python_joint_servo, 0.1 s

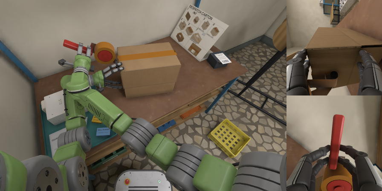R joints -53 34 30 36 -66 -51 116, 672 299 326, 99 17 -1, 8 -45 89, 16, tips 18 -14 146, 18 17 147, -18 13 145, -18 -19 146. L joints 20 13 29 55 113 -109 -48, 629 134 182, 37 -91 -19, -6 18 -98, 126, tips 18 74 147, 18 -74 146, -18 -74 147, -18 74 147. Torso joints 667. Base. Head 0 55. Camera 103 3 743, 57 0 -82, 0 -100 0
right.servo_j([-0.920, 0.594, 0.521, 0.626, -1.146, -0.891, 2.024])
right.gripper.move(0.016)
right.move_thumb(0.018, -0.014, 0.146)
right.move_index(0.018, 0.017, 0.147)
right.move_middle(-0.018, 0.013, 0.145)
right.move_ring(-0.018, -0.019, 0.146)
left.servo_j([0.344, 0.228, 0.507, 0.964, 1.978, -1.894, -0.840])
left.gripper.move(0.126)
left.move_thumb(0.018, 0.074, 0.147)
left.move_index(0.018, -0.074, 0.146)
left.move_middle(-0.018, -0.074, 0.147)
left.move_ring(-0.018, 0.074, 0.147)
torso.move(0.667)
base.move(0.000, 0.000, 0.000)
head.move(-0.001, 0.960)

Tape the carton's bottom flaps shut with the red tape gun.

right.servo_j([-0.913, 0.586, 0.518, 0.627, -1.162, -0.880, 2.009])
right.gripper.move(0.000)
right.move_thumb(0.017, 0.008, 0.135)
right.move_index(0.021, -0.016, 0.130)
right.move_middle(-0.015, -0.013, 0.130)
right.move_ring(-0.015, 0.017, 0.128)
left.servo_j([0.345, 0.230, 0.497, 0.954, 1.966, -1.895, -0.844])
left.gripper.move(0.118)
left.move_index(0.018, -0.052, 0.152)
left.move_middle(-0.018, -0.057, 0.152)
